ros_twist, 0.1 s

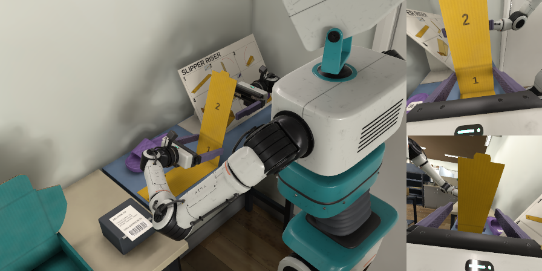R 496 -28 178, -7 100 6, 100 7 0, 128. L 490 60 69, 7 -95 -31, -100 -7 -1, 111. Base. Camera -398 766 964, 63 -49 -60, -65 -76 -6

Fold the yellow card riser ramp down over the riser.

right_twist: {linear: {x: 0.000, y: 0.000, z: 0.000}, angular: {x: 0.00, y: 0.00, z: 0.00}}
right_gripper: {position: 0.128}
left_twist: {linear: {x: 0.000, y: 0.000, z: 0.000}, angular: {x: 0.00, y: 0.00, z: 0.00}}
left_gripper: {position: 0.100}
cmd_vel: {linear: {x: 0.000, y: 0.000}, angular: {z: 0.00}}
